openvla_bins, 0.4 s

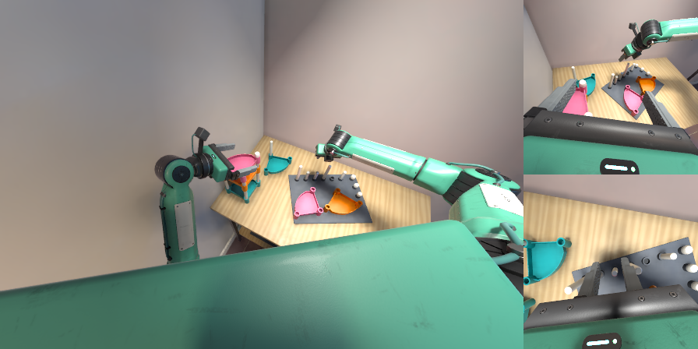R 303 -88 865, 6 15 99, 99 10 -7, 34. L -65 -55 563, 70 -23 68, 63 64 -43, 110. Base. Camera 1650, 0 -56 -83

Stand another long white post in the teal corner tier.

159 147 126 128 134 138 79 128 128 128 128 128 128 255 128 128 128
